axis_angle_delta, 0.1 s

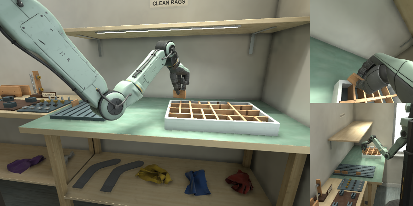R 690 287 113, 14 4 -99, 85 50 14, 4, tips 19 44 148, 30 67 150, 8 68 149, -13 45 71. Base. Camera 255 -464 295, 35 89 -28, 93 -37 -2

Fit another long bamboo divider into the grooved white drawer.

position: 4.5 -4.0 0.0; rotation: -0.09 -0.01 -1.00 12.1; gripper: 0.0; thumb: 0.2 1.5 -0.5; index: -0.1 -0.7 -0.3; middle: 0.0 -0.7 -0.3; ring: 0.0 0.1 0.0
base: 0.0 0.0 0.0
